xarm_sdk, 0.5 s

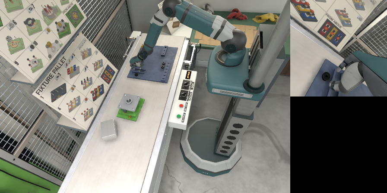R 657 -80 61, 0 0 -100, 99 -16 0, 19, tips 16 23 124, 16 70 125, 6 43 74. Base. Camera 159 843 1077, 28 -54 -79, -94 -31 -12
arm.set_servo_cartesian([657.2, -80.1, 61.3, -179.8, -0.2, 80.7])
arm.set_gripper_position(164)
arm.move_thumb(15.7, 23.2, 124.0)
arm.move_index(15.9, 70.1, 125.0)
arm.move_middle(6.2, 43.4, 74.0)
base.move(0.0, 0.0, 0.0)

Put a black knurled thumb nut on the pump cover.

arm.set_servo_cartesian([659.7, -71.6, 54.0, -179.9, -0.1, 81.7])
arm.set_gripper_position(195)
arm.move_thumb(15.5, 21.2, 124.1)
arm.move_index(15.6, 72.9, 125.1)
arm.move_middle(5.7, 43.6, 74.4)
base.move(0.1, 0.0, 0.0)
